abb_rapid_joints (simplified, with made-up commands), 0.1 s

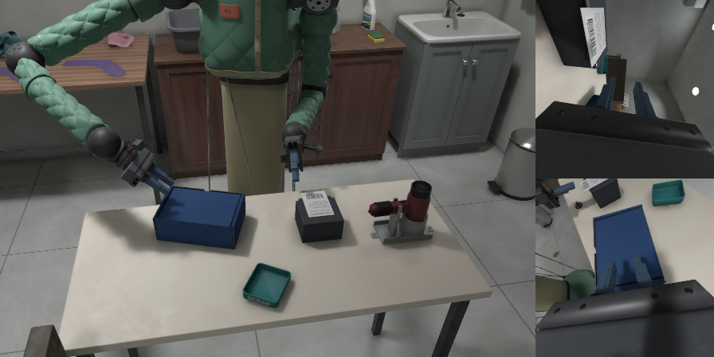R joints 48 60 -71 114 -76 42 -54, 645 -168 149, 6 79 -62, 100 -8 0, 30. L joints -31 2 -9 133 -44 -18 -58, 524 193 134, 100 6 -4, 4 -14 99, 32. Torso joints 809. Base. Camera 1678 205 964, -80 -7 -60, -9 100 0
T_ROB_R: MoveAbsJ [48.0,60.3,-70.8,114.1,-75.9,42.2,-53.7], v10, fine, tool0;
T_ROB_R: g_MoveTo 30.4;
T_ROB_L: MoveAbsJ [-31.1,1.9,-9.0,132.8,-44.3,-17.9,-57.5], v10, fine, tool0;
T_ROB_L: g_MoveTo 32.0;
Set_torso [809.3];
Set_base [0.0,0.0,0.0];

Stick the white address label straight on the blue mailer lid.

T_ROB_R: MoveAbsJ [48.0,60.4,-70.8,114.1,-75.8,42.2,-53.8], v20, fine, tool0;
T_ROB_L: MoveAbsJ [-31.9,0.3,-8.8,133.0,-47.9,-19.9,-53.0], v80, fine, tool0;
Set_base [0.0,-0.1,0.0];
